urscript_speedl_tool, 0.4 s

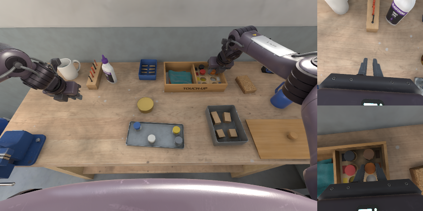R 305 560 602, -1 93 38, 100 1 0, 31. L -360 503 381, 1 94 33, 100 0 -1, 16. Base. Head 0 56. Camera 609, 0 83 55, 100 0 0

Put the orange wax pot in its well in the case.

speedl(in_tool([0.000, -0.001, 0.003, 0.00, 0.00, 0.00]), a=5) # right
rq_move(156) # right
speedl(in_tool([0.000, 0.000, 0.000, 0.00, 0.00, 0.00]), a=5) # left
rq_move(219) # left
set_base([0.000, 0.000, 0.000])
set_head([0.00, 0.00])
